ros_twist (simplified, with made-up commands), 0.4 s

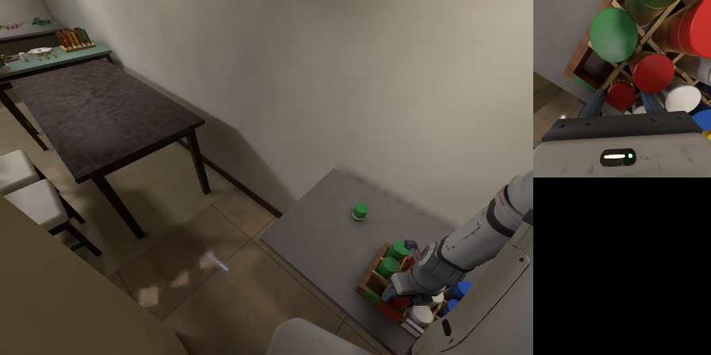R 360 -70 64, 0 0 -100, 45 -89 0, 64. Base. Camera -2 184 773, 64 30 -71, 42 -91 0

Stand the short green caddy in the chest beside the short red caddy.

twist: {linear: {x: 0.033, y: 0.017, z: 0.143}, angular: {x: 0.00, y: 0.00, z: 0.00}}
gripper: {position: 0.064}
cmd_vel: {linear: {x: 0.000, y: 0.000}, angular: {z: 0.000}}
